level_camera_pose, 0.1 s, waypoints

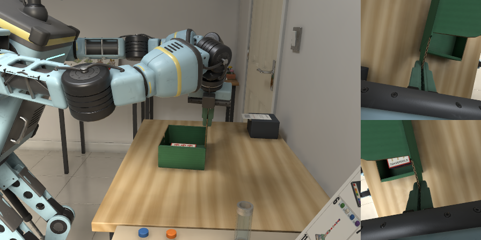R 83 263 862, 1 93 37, 99 4 -13, 2. L 114 263 1155, -6 93 -36, -100 -3 8, 3. Base. Camera 437, 1 29 96, 100 -2 0
R521566465501593537599504487002 L529566539494593464400497508003 B500500500

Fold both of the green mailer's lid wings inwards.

R517566467512593534590503457000 L525566538506593464403497477000
